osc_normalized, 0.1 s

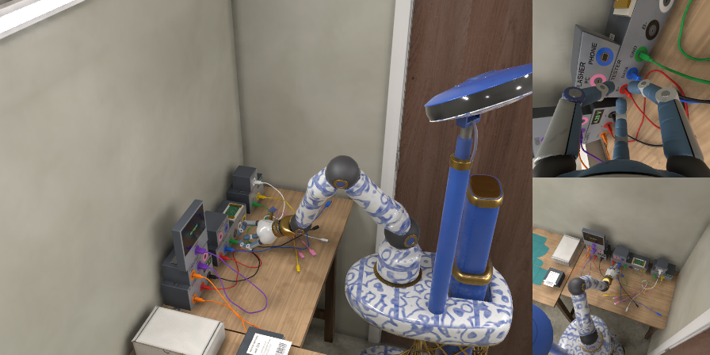R 608 -44 938, 87 -15 -47, -44 21 -87, 23, tips 0 -19 147, 17 10 146, -17 10 147. Base. Camera 140 1453 2189, 20 -82 -54, -98 -21 -4

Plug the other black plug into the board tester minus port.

[-0.047, -0.058, 0.030, 0.113, 0.057, -0.113, 0.68, 0.000, 0.000, 0.000, 0.000, 0.000, 0.000, 0.000, 0.000, 0.000, 0.000, 0.000, 0.000]
